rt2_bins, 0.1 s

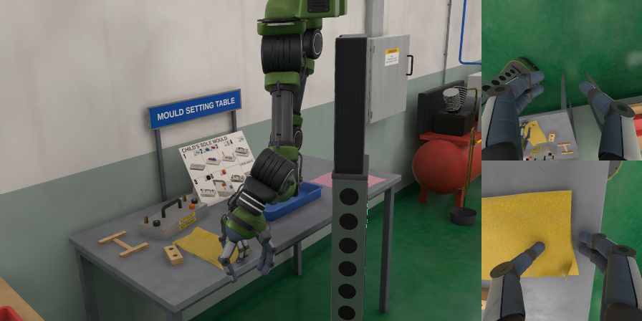R 279 203 17, 1 0 -100, -88 48 -1, 52, tips 0 -35 146, 12 34 146, -12 33 147. L 66 749 296, 0 0 -100, 74 67 0, 54, tips 0 36 145, 12 -35 146, -12 -36 146. Base. Camera -188 1606 833, 27 -91 -30, -96 -27 -5

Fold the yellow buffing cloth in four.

0 129 127 128 128 128 128 160 128 132 128 128 125 128 128 124 128 128 128 128 128 128 128 146 128 128 128 128 128 128 128 128 128 128 128 128
